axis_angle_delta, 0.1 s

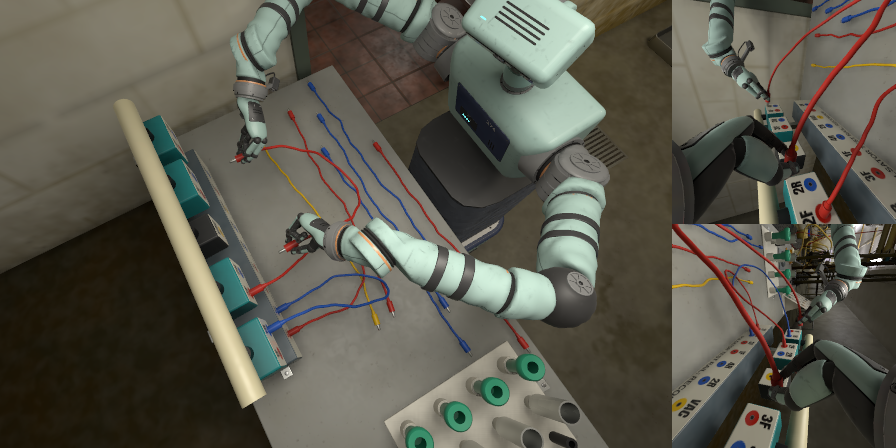R 679 -158 262, 69 8 -72, 0 99 11, 2, tips 13 29 104, 13 50 105, 6 38 53. L 678 70 263, 67 -7 -74, 0 100 -10, 2, tips 12 -30 104, 13 -51 105, 6 -38 53. Base. Camera 690 280 912, -15 -30 -94, -87 50 -2

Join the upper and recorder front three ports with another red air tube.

right position: 0.0 0.0 0.0; gripper: 0.0; thumb: 0.3 2.2 -1.0; index: 0.4 -2.1 -0.9; middle: 0.0 0.0 0.0
left position: 0.1 0.0 -0.4; gripper: 0.0; thumb: 0.4 -2.1 -0.9; index: 0.4 2.1 -0.9; middle: 0.0 0.0 0.0
base: 0.0 0.0 0.0
